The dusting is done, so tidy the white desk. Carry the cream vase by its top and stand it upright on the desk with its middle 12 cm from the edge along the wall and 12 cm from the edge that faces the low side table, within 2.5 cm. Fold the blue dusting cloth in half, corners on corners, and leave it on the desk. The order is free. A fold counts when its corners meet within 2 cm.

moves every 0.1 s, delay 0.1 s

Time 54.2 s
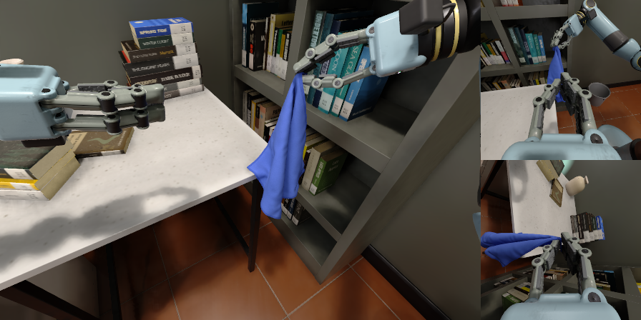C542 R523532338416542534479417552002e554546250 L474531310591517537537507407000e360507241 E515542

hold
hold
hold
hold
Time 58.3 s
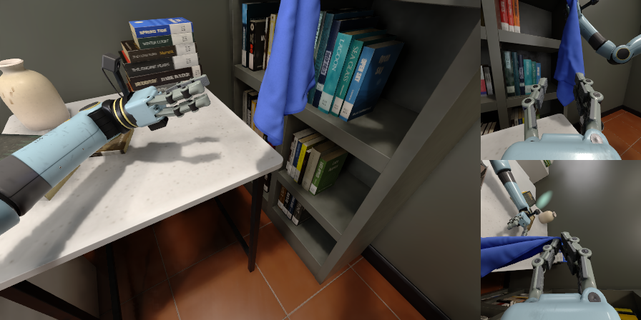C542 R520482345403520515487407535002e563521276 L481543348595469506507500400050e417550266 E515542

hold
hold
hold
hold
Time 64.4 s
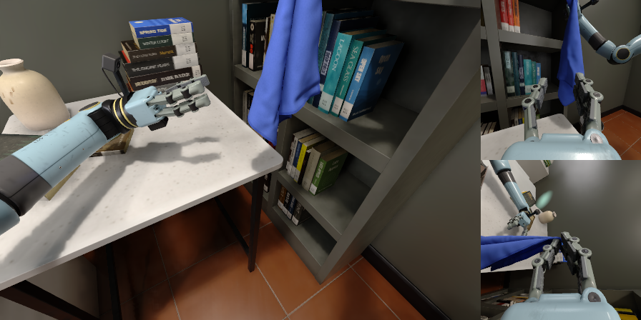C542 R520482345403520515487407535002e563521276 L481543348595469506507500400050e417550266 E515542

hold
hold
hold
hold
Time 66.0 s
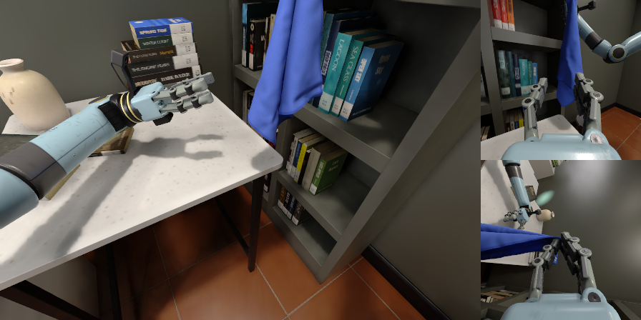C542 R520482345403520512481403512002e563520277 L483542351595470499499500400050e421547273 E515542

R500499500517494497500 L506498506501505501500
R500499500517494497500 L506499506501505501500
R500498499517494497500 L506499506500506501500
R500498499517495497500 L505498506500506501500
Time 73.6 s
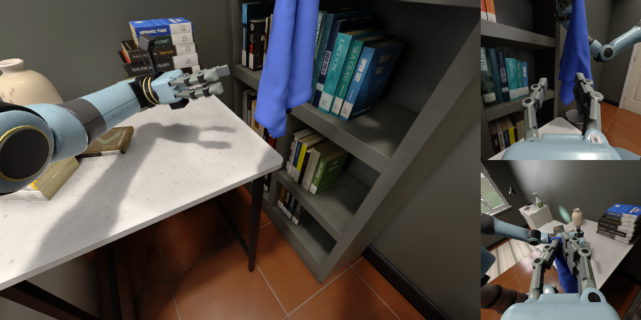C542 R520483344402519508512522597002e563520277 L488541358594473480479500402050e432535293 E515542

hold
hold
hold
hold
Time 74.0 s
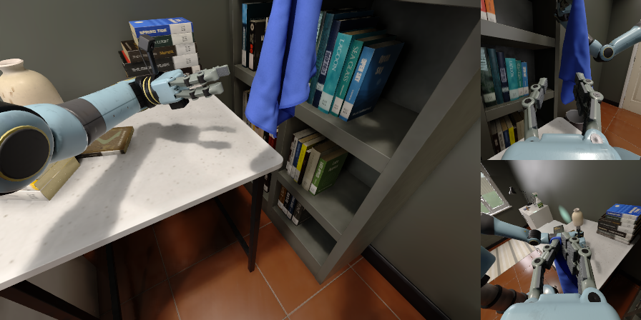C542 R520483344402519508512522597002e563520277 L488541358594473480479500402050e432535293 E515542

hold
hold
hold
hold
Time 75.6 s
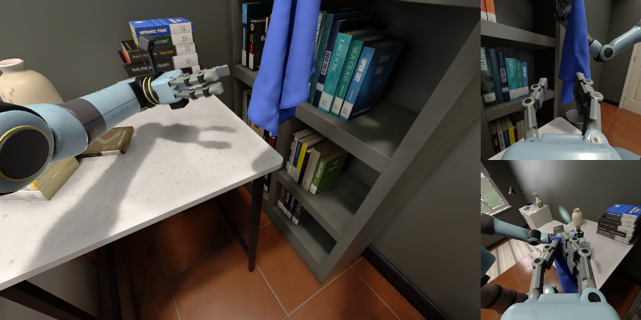C542 R520483344402519508512522597002e563520277 L488541358594473480479500402050e432535293 E515542

hold
hold
hold
hold
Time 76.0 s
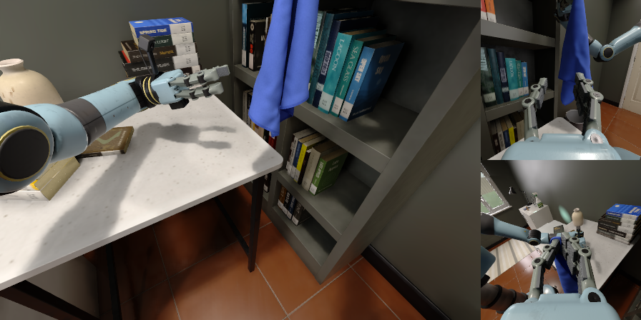C542 R520483344402519508512522597002e563520277 L488541358594473480479500402050e432535293 E515542

hold
hold
hold
hold
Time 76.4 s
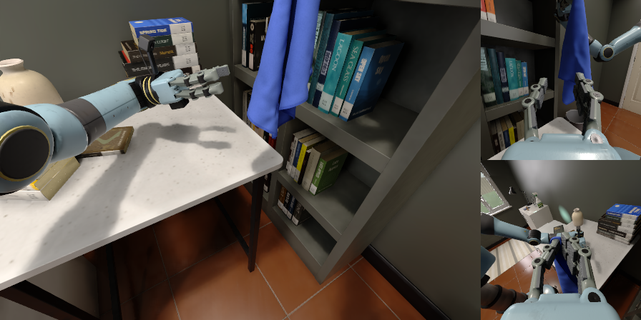C542 R520483344402519508512522597002e563520277 L488541358594473480479500402050e432535293 E515542

hold
hold
hold
hold
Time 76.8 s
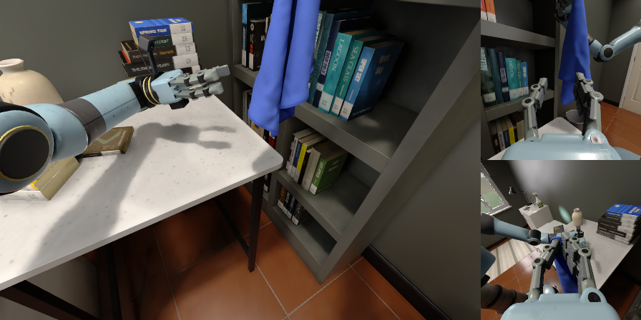C542 R520483344402519508512522597002e563520277 L488541358594473480479500402050e432535293 E515542

hold
hold
hold
hold
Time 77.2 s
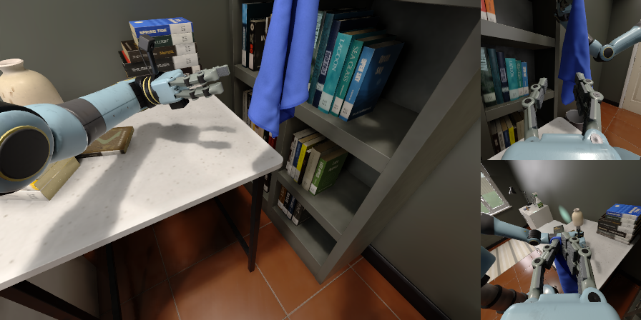C542 R520483344402519508512522597002e563520277 L488541358594473480479500402050e432535293 E515542

hold
hold
hold
hold
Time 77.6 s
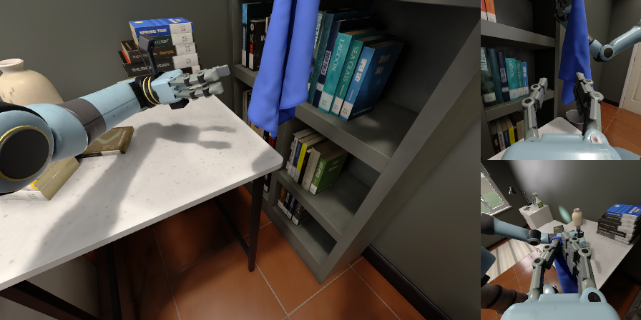C542 R520483344402519508512522597002e563520277 L488541358594473480479500402050e432535293 E515542

hold
hold
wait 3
L507500494500501500514
L515500488500501500527
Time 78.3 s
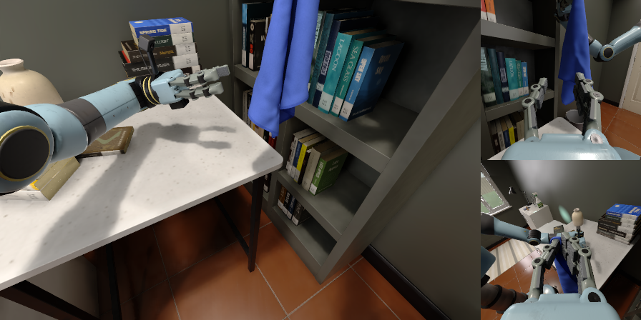C542 R520483344402519508512522597002e563520277 L489541358594473480479500402050e432535293 E515542

L518500486500501500500
L517500486500501500534
L517500486500502500500
L517500486500501500522
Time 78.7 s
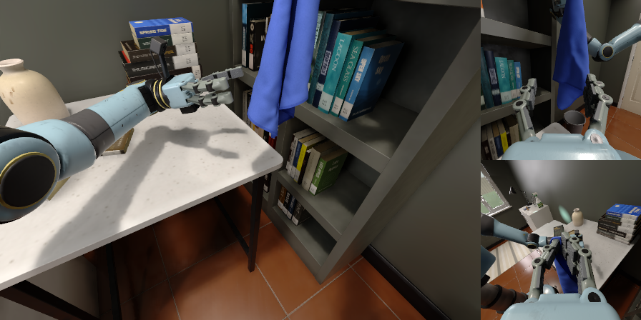C542 R520483344402519508512522597002e563520277 L496541352594473478477500403089e434540288 E515542

L518500487500501500500
L516501487
L510500492
hold
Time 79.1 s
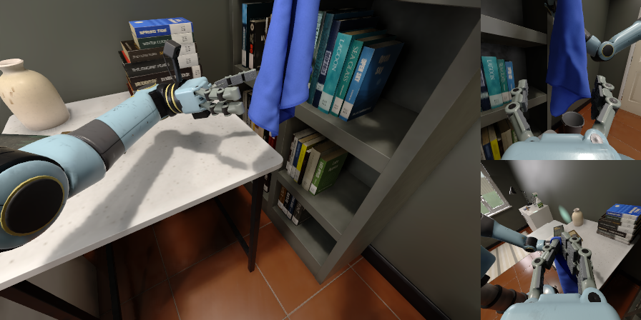C542 R520483344402519508512522597002e563520277 L504542347593473477476500403104e438544284 E515542

hold
hold
R500500500502500499500 L497500501501499500485
R500500500504499498500 L494500503501498500469
R499500501508498498500 L490501505500496501500
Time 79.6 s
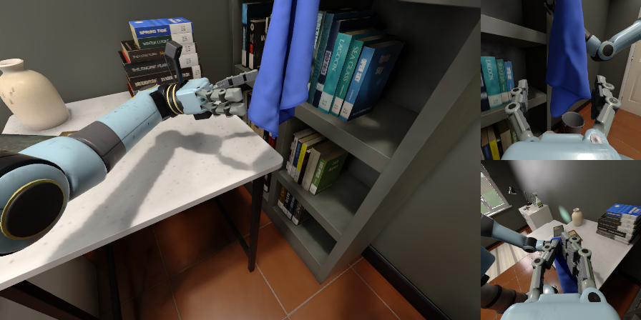C542 R520483344402520508512520597002e563520277 L503542347593473477476500403104e438544283 E515542

R499500503513498497500 L486502507500494501461
R499501505517497496500 L482503508500491501500
R499501505520496495500 L479504509500490502480
R499501506523495494500 L477504511500490502500
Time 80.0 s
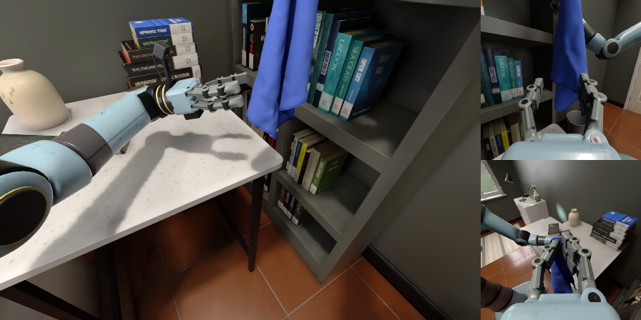C542 R520483345403522509509502600002e563518278 L498543350596474486485500401058e433545280 E515542

R499501507525494492500 L477504512500489502500
R499501507527493492500 L477504511500489501500
R498501507529492491500 L478504510500490501500
R498502508531491491500 L481503509500491501500
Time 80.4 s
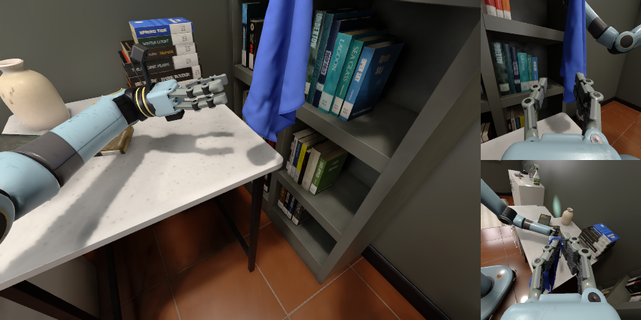C542 R519484348405528509499466594002e562515280 L488545355597477501500500400050e424547276 E515542

R498501509532489490500 L484503508500492501500
R498501509533488490500 L488502506500494501500
R498501509533487490500 L492501503500496501500
R498501509533487489500 L496500501
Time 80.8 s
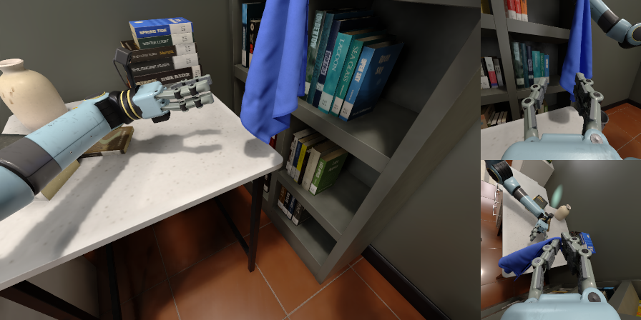C542 R518485352408537510479428566002e561510282 L481546358597479512512500401050e418547273 E515542

R498501509533486489500
R498501508532486489500
R498501508530485489500
R497500507529485490500
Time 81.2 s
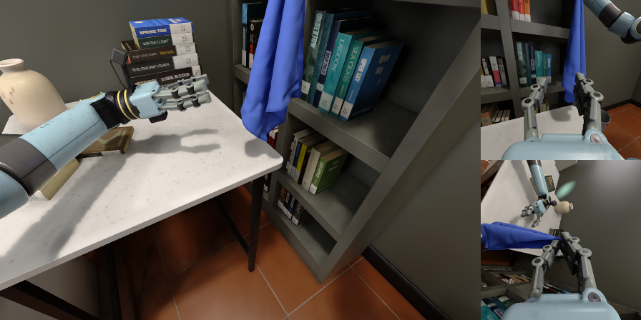C542 R517486356412545512457412519002e559505285 L480546359597479513513500401050e417547273 E515542

R497501507527485490500
R498501507525486491500
R498501506523486491500
R498501505521488492500
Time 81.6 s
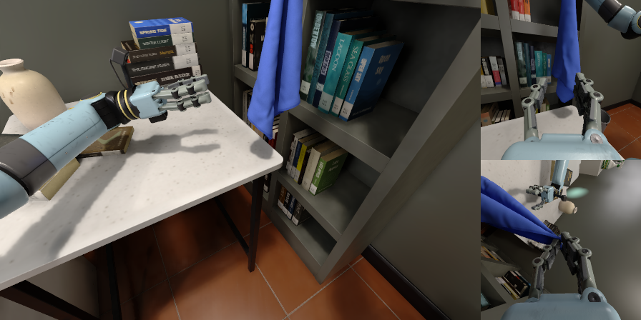C542 R516486360416553513446420473002e557501286 L480546359597479513513500401050e417547273 E515542

R498500504518489493500
R499500503515490494500
R500500503512492495500
R500500502508495497500
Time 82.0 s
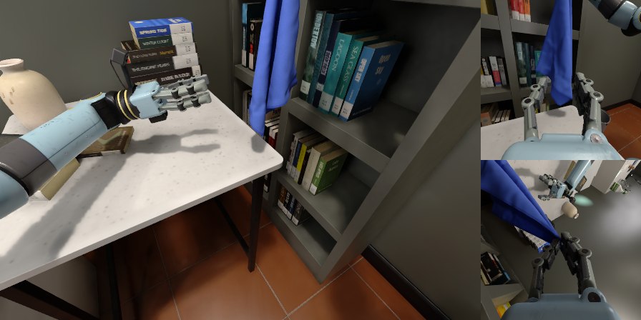C542 R515487362419558514446438444002e556498287 L480546359597479513513500401050e417547273 E515542

R499500501505497498500
hold
R500499499501499499500
R500499499
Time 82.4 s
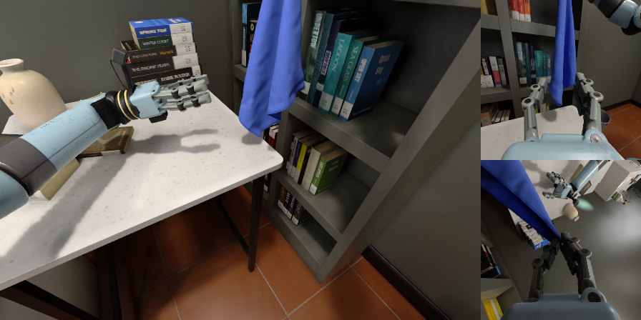C542 R515487363421559514447445436002e555497288 L480546359597479513513500401050e417547273 E515542

hold
hold
hold
hold
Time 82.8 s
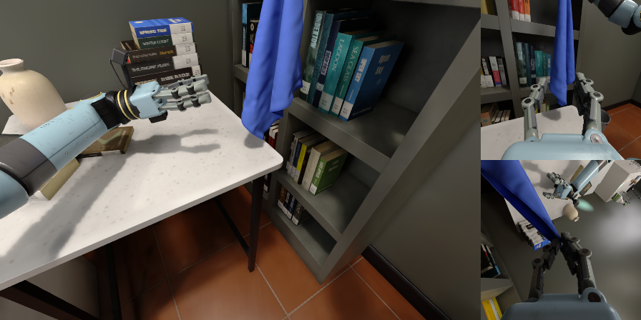C542 R515487362421560514447445435002e555497288 L480546359597479513513500401050e417547273 E515542

hold
hold
hold
hold
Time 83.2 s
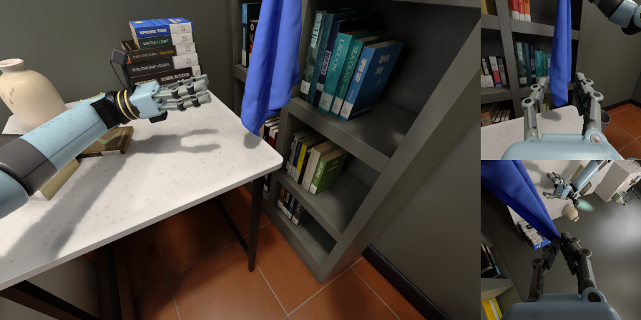C542 R515487362421560514447445435002e555497288 L480546359597479513513500401050e417547273 E515542

hold
hold
hold
hold
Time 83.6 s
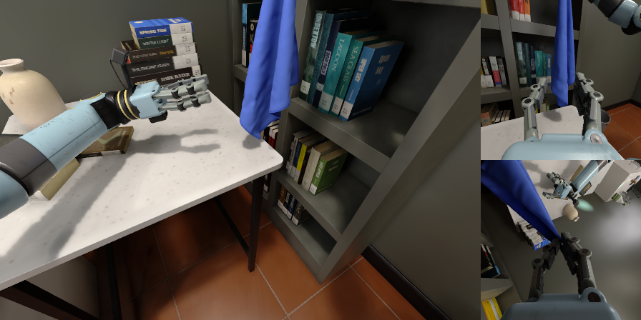C542 R515487362421560514447445435002e555497288 L480546359597479513513500401050e417547273 E515542

hold
hold
hold
hold
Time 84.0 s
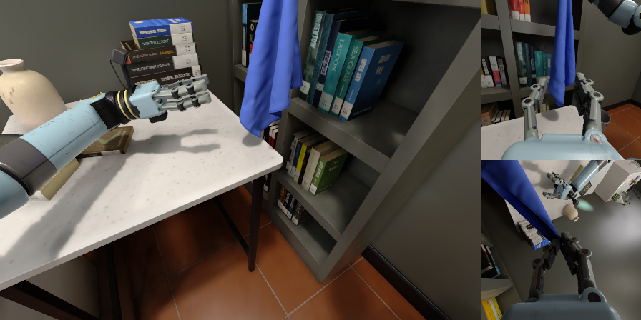C542 R515487362421560514447445435002e555497288 L480546359597479513513500401050e417547273 E515542

hold
hold
hold
hold
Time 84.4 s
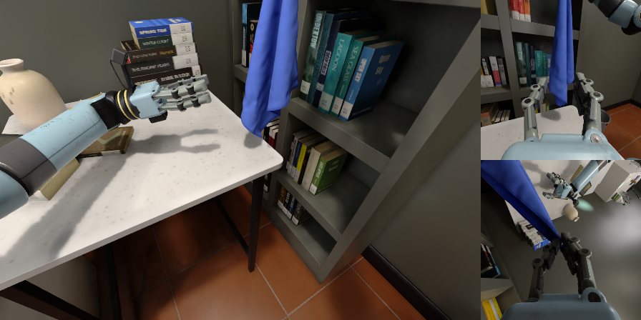C542 R515487362421560514447445435002e555497288 L480546359597479513513500401050e417547273 E515542

hold
hold
hold
hold
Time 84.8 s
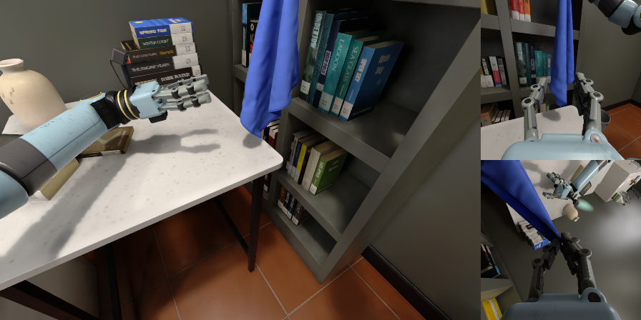C542 R515487362421560514447445435002e555497288 L480546359597479513513500401050e417547273 E515542

hold
hold
hold
hold
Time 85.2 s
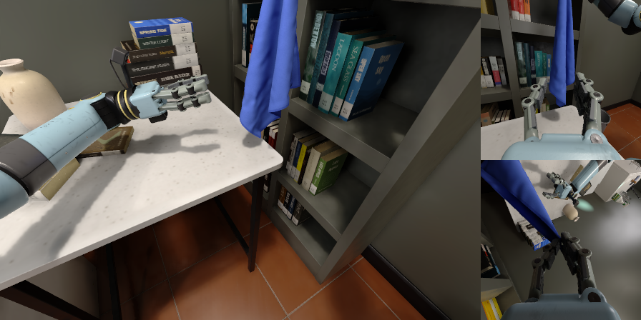C542 R515487362421560514447445435002e555497288 L480546359597479513513500401050e417547273 E515542

hold
hold
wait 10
R500499499502499500500
R500499499504497500500
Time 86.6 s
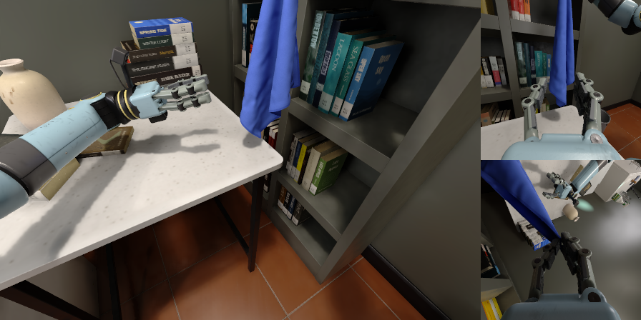C542 R515487362421560514447445435002e555497288 L480546359597479513513500401050e417547273 E515542

R500500499508494499500
R500500500511491497500
R500499499515489496500
R499499499518487496500
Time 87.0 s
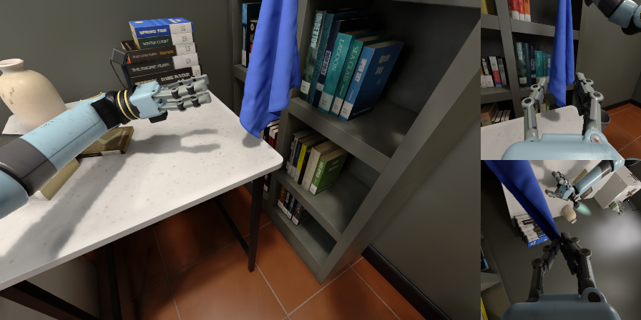C542 R515487362421560514453456423002e555497288 L480546359597479513513500401050e417547273 E515542

R499499498521484496500
R500499498524482496500
R500499498526481495500
R500500499527480494500
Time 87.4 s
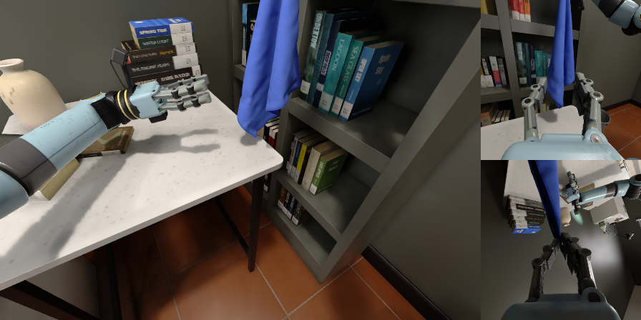C542 R515487362421560515472488405002e555497288 L480546359597479513513500401050e417547273 E515542

R499500499528478494500
R500500498530477494500
R500499498531477494500
R500499498531477494500
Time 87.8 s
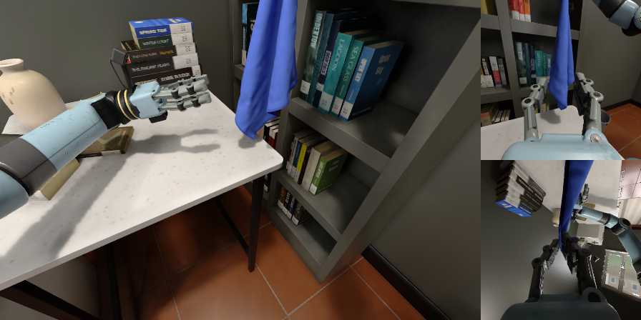C542 R515487361421560515505531405002e555498287 L480546359597479513513500401050e417547273 E515542

R500500499530477494500
R500500499530478494500
R501500499530478494500
R501500498529479494500
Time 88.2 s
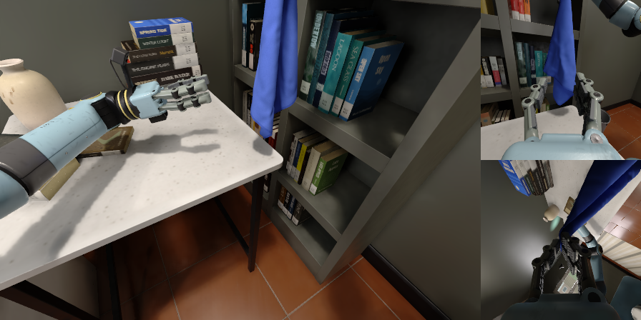C542 R515487361421560516537567435002e555499287 L480546359597479513513500401050e417547273 E515542

R501501498526480494500
R500501499524481495500
R500500500522483496500
R501500500520486496500
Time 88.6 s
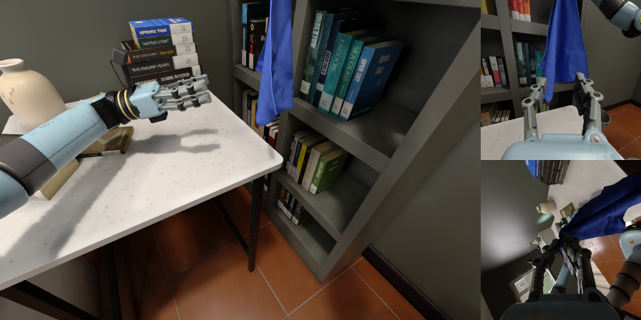C542 R515488361421559516556580478002e555500287 L480546359597479513513500401050e417547273 E515542

R501500499517488496500
R500500499514490497500
R500499499509493498500
R500499499506495499500
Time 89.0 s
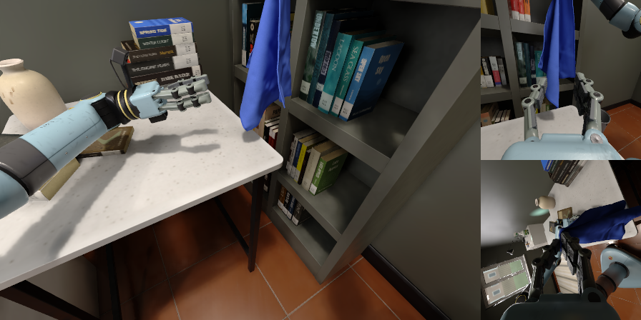C542 R515488361421559517561579507002e555501286 L480546359597479513513500401050e417547273 E515542

hold
R500500500
hold
hold
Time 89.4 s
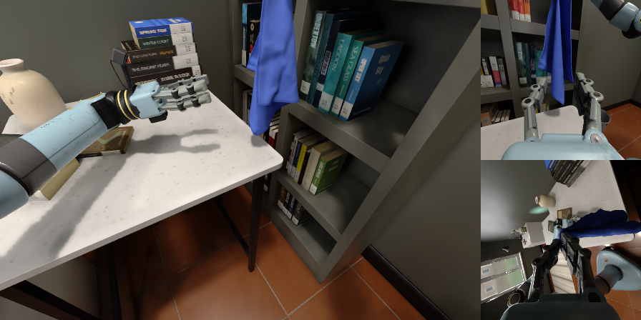C542 R515488361421559517561578511002e555501287 L480546359597479513513500401050e417547273 E515542

hold
hold
hold
hold
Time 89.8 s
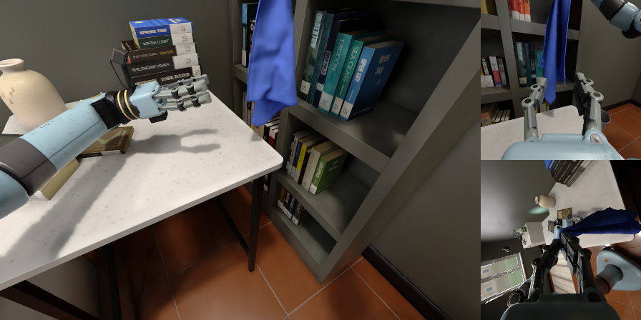C542 R515488361421559517561578511002e555501287 L480546359597479513513500401050e417547273 E515542

hold
hold
hold
hold
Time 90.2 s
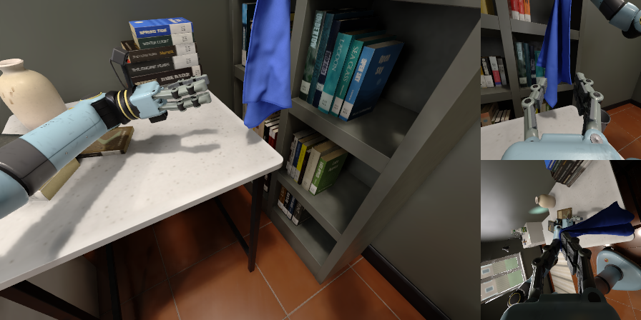C542 R515488361421559517561578511002e555501287 L480546359597479513513500401050e417547273 E515542

L507502494500499499500
L514505487501497498497
L517507484501497498500
L516507485500497498500
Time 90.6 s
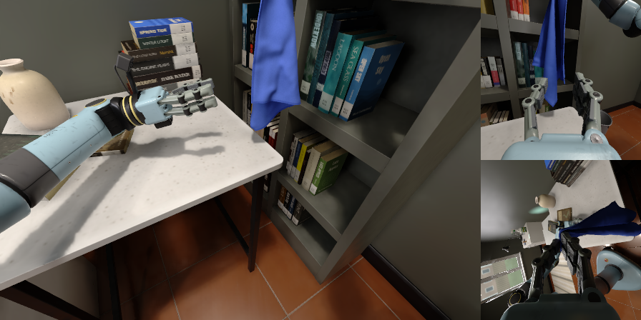C542 R515488361421559517561578511002e555501286 L484548355596477516516500401047e419549269 E515542

L516507485500497497500
L514506486501497498500
L509503491
L503501496500500499500
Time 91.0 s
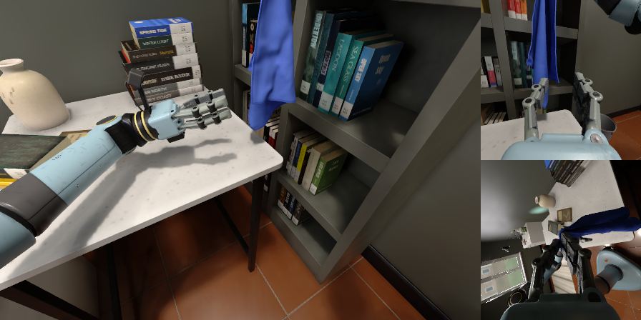C542 R515488361421559517561578511002e555501287 L490550350595475520520500402047e423553262 E515542

hold
L500500500500500500500
L500499500
hold
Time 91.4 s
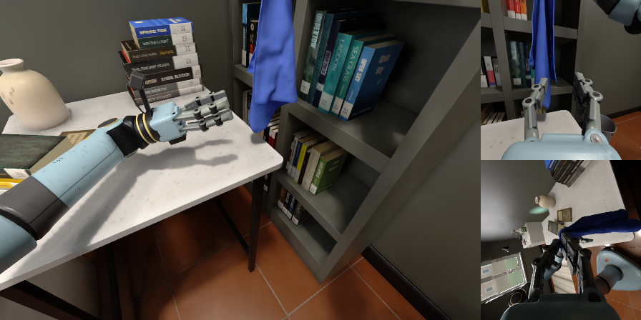C542 R515488361421559517561578511002e555501287 L490551349595474520520500402047e423553261 E515542

hold
hold
hold
hold
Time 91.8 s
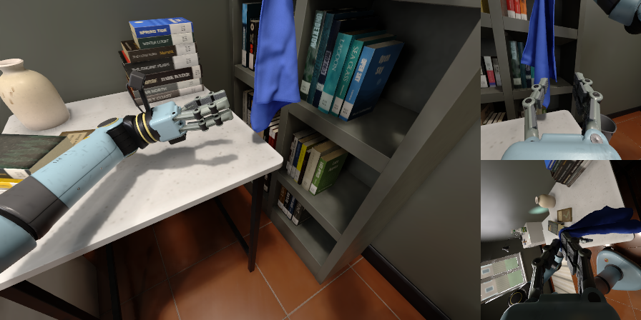C542 R515488361421559517561578511002e555501287 L490551349595474520520500402047e423553261 E515542

hold
hold
hold
hold
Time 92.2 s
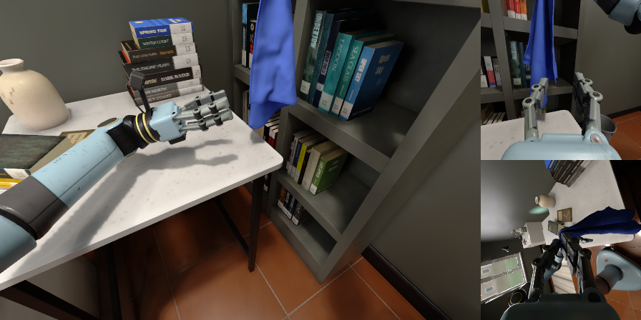C542 R515488361421559517561578511002e555501287 L490551349595474520520500402047e423553261 E515542

hold
hold
hold
hold
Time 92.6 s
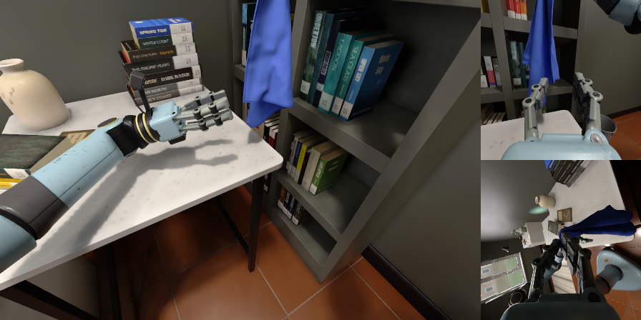C542 R515488361421559517561578511002e555501287 L490551349595474520520500402047e423553261 E515542

hold
hold
hold
hold
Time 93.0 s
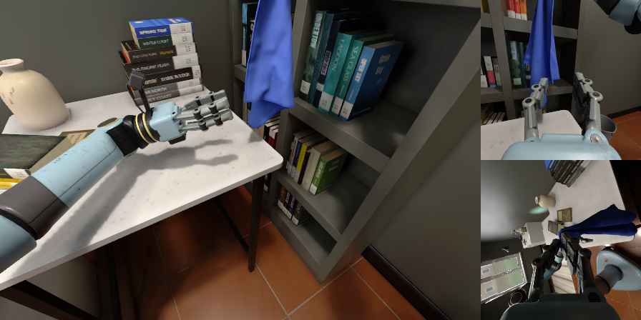C542 R515488361421559517561578511002e555501287 L490551349595474520520500402047e423553261 E515542

hold
hold
hold
hold
